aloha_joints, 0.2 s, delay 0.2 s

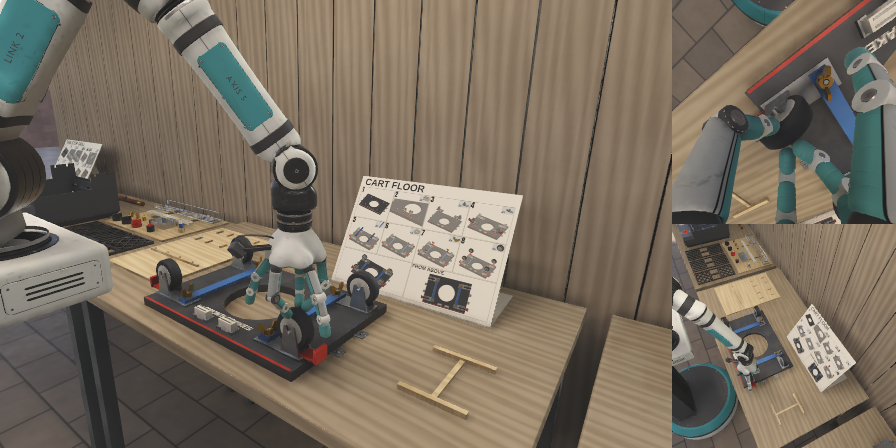R joints 40 22 123 1 35 -41, 392 -278 111, 1 1 -100, 100 -1 1, 23, tips 0 -21 145, 89 -29 145, 8 17 144, -8 17 144, -89 -29 145. Torso joints 693. Base. Camera -114 -743 464, 77 57 -28, 60 -80 1
[0.705, 0.390, 2.144, 0.021, 0.608, -0.712, 0.14, 0.000, -0.021, 0.145, 0.089, -0.029, 0.145, 0.008, 0.017, 0.144, -0.008, 0.017, 0.144, -0.089, -0.029, 0.145, 0.693, 0.000, 0.000, 0.000]

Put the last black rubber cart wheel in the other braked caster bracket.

[0.705, 0.161, 2.164, 0.016, 0.818, -0.706, 0.30, 0.000, -0.034, 0.146, 0.102, -0.033, 0.137, 0.019, 0.027, 0.146, -0.019, 0.028, 0.146, -0.102, -0.033, 0.137, 0.693, 0.000, 0.000, 0.000]
